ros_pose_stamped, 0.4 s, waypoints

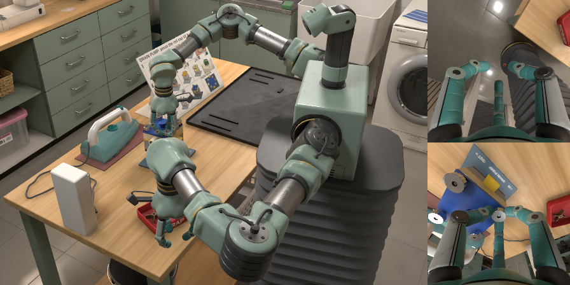R 558 -114 158, 1 0 -100, -5 100 0, 19, tips 0 -18 146, 15 11 146, -14 9 146. L 336 403 225, 0 0 -100, 71 -70 0, 37, tips 0 27 146, 23 -13 146, -23 -13 146. Base. Camera 14 1153 1060, 23 -79 -57, -96 -28 0
right_pose: {position: {x: 0.5582, y: -0.1138, z: 0.1578}, orientation: {x: -0.026, y: 1.000, z: 0.002, w: 0.003}}
right_gripper: {position: 0.0195}
right_thumb: {thumb_x: 0.0000, thumb_y: -0.0179, thumb_z: 0.1459}
right_index: {index_x: 0.0149, index_y: 0.0111, index_z: 0.1463}
right_middle: {middle_x: -0.0142, middle_y: 0.0088, middle_z: 0.1460}
left_pose: {position: {x: 0.3362, y: 0.4030, z: 0.2247}, orientation: {x: -0.922, y: -0.387, z: 0.000, w: 0.001}}
left_gripper: {position: 0.0374}
left_thumb: {thumb_x: 0.0000, thumb_y: 0.0269, thumb_z: 0.1462}
left_index: {index_x: 0.0230, index_y: -0.0131, index_z: 0.1463}
left_middle: {middle_x: -0.0233, middle_y: -0.0133, middle_z: 0.1465}
base: {forward: 0.0000, left: 0.0000, turn_left: 0.000}

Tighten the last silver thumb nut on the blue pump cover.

right_pose: {position: {x: 0.5575, y: -0.1160, z: 0.1585}, orientation: {x: 0.331, y: 0.944, z: 0.000, w: 0.003}}
right_gripper: {position: 0.0054}
right_thumb: {thumb_x: 0.0000, thumb_y: -0.0154, thumb_z: 0.1448}
right_index: {index_x: 0.0106, index_y: 0.0081, index_z: 0.1444}
right_middle: {middle_x: -0.0100, middle_y: 0.0059, middle_z: 0.1440}
left_pose: {position: {x: 0.3360, y: 0.4030, z: 0.2248}, orientation: {x: -0.922, y: -0.387, z: 0.000, w: 0.002}}
left_thumb: {thumb_x: 0.0000, thumb_y: 0.0263, thumb_z: 0.1462}
left_index: {index_x: 0.0230, index_y: -0.0132, index_z: 0.1462}
left_middle: {middle_x: -0.0233, middle_y: -0.0127, middle_z: 0.1464}
base: {forward: -0.0001, left: -0.0002, turn_left: 0.000}
